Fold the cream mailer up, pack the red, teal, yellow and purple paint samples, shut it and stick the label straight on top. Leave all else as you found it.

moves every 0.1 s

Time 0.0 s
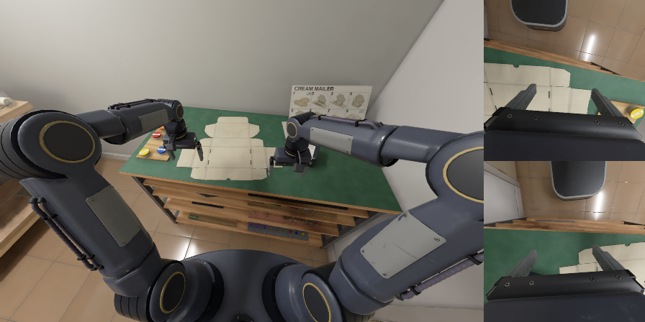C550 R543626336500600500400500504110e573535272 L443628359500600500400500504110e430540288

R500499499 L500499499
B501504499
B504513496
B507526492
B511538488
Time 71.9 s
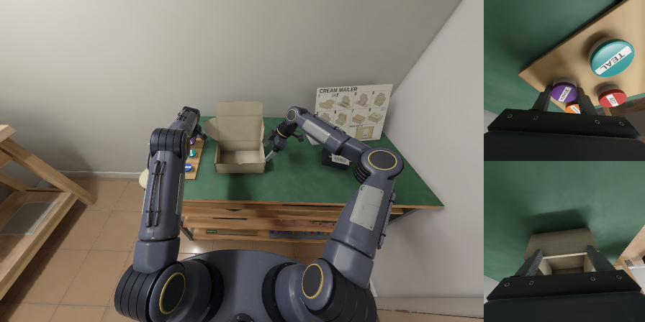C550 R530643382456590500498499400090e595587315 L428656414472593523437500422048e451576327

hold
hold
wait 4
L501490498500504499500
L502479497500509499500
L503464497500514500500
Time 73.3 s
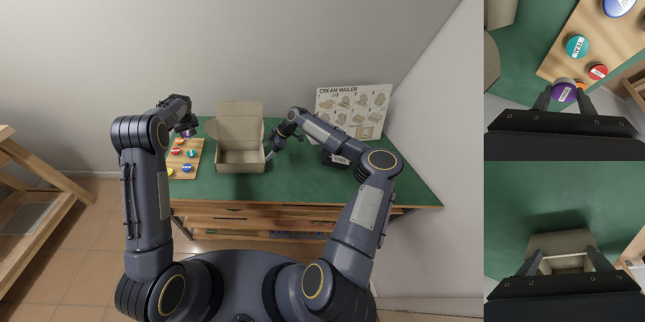C550 R530643382456590500498499400090e595587315 L432635405483593532412501453048e445555312

L517501452500519500500
L519505451499518500500
L524504455499517500500
L532501463499514500500
L540497476499510500500
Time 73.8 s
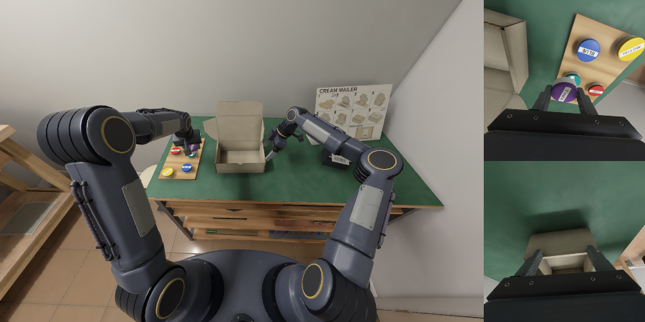C550 R530643383456590500498499400090e595587315 L444636382494593536401500484048e441541294

L546494488500507500500
L552493497500505500500
L555494502500504500500
L556497507500504500500
L555501510500504500500
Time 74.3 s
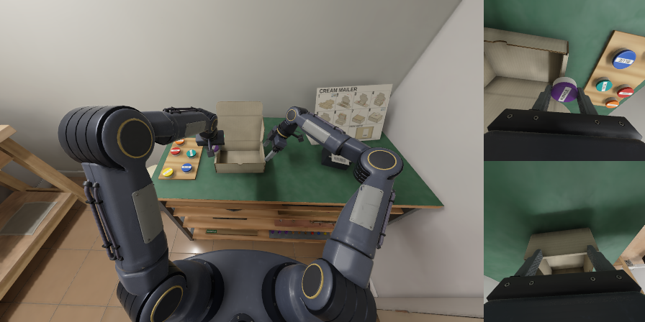C550 R530643383456590500498499400090e595587315 L468633380497593536400500493048e452540295

L555504512500504500500
L555505514500504499500
L553506514500503499500
L551508513500503500500
L542514512501503500500
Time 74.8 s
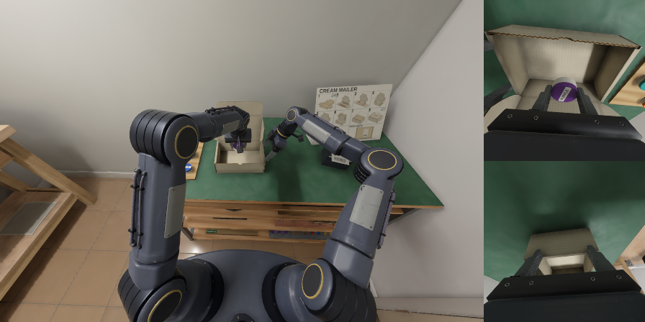C550 R530643382456590500498499400090e595587315 L499637388500593536400500500048e468549303

L532521511
R500510500 L518528510500502499500
L507533508
L500533506
L500530503501500500500
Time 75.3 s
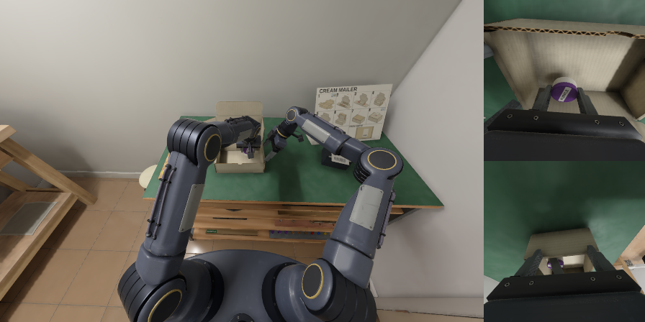C550 R530643382456590500498499400090e594587315 L509652393501594535400500503048e476559311

L499521501
L499514500500500500517
L499507500
hold
hold
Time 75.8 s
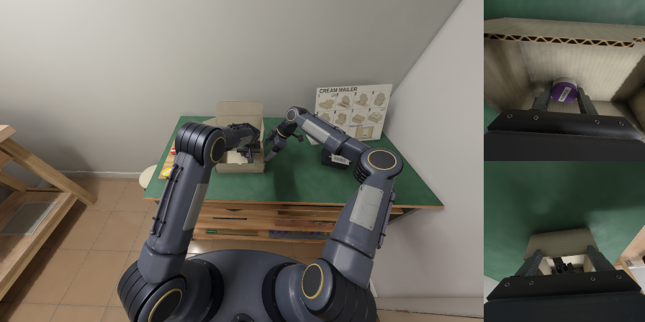C550 R530643383456590500498499400090e594587315 L509659393501593536400500503055e477563313

hold
hold
hold
hold
L499493498
L499485496500499500500
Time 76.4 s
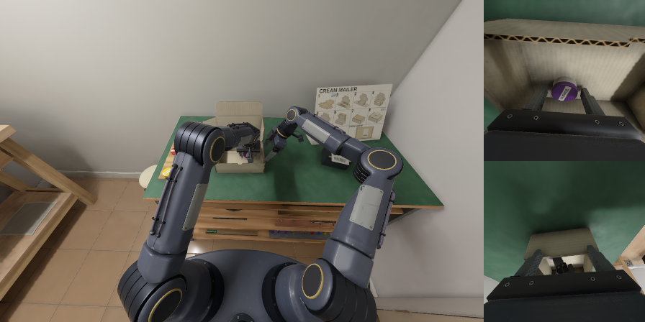C550 R530643382456590500498499400090e594587315 L509657393501593536400500502065e477562313

L498473493500498500500
L496464490500498500500
L490462488500498500500
L482466488500498500507e481478485
L469475488500498500500
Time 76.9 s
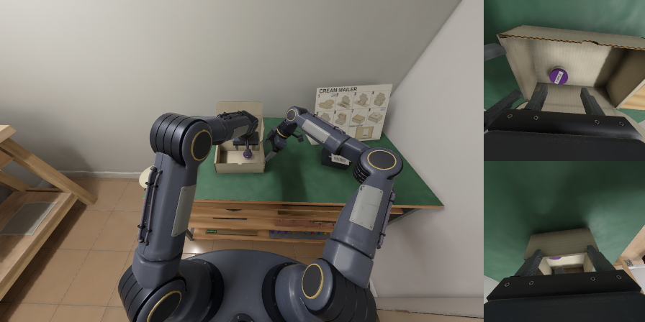C550 R529643383456590500498499400090e594587315 L503640388500593536400500499065e472552305

L458483489500498500500
L450489489500498500500
L446491489500498500500
L444492490500497500500
L444493492
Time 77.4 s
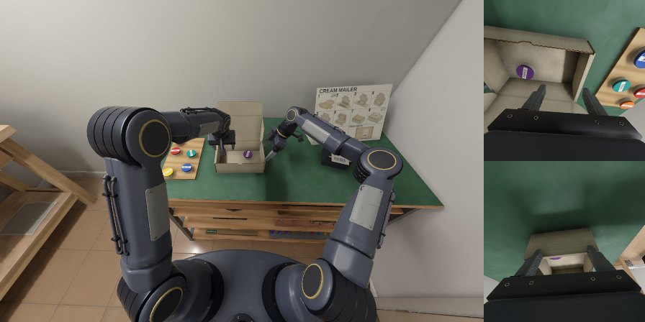C550 R530643383456590500498499400090e594587315 L480635383499593536400500495072e456542297

L443493497500498500500
L444494502499498500500
L443494505499497501500
L444494507
L445495508500498500500
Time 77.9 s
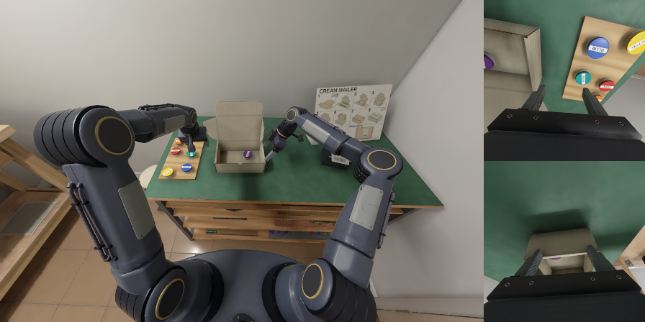C550 R530643383456590500498499400090e595587315 L447631385497593536400500491072e441541294

L445497509500497500500
L445502510
L448507511501498500500
L451511511501498500500
L458511511500498500500
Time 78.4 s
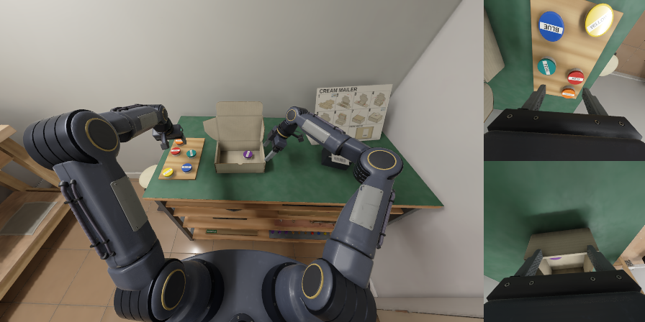C550 R530643383456590500498499400090e595587315 L420634390496593536401500487072e430546298

L471509508
L482505505
L492502501
hold
hold
hold
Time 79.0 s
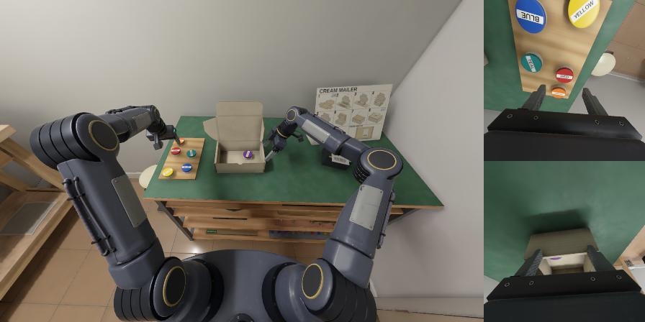C550 R530643383456590500498499400090e595587315 L413637392496593535401500487072e426549301

hold
hold
L501500500
hold
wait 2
L500507501
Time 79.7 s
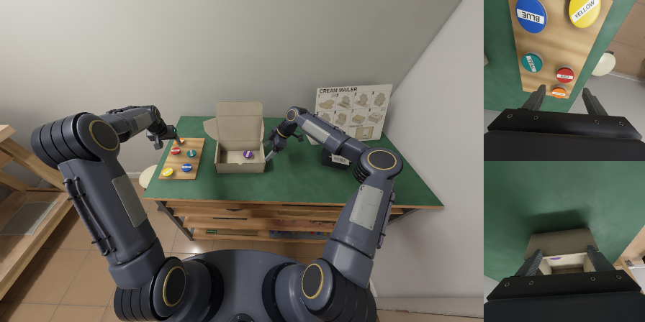C550 R530643383456590500498499400090e595587315 L413637393495593536401500487072e426549301

L499515503
L499525505
L499530506
L499531507
L499528508
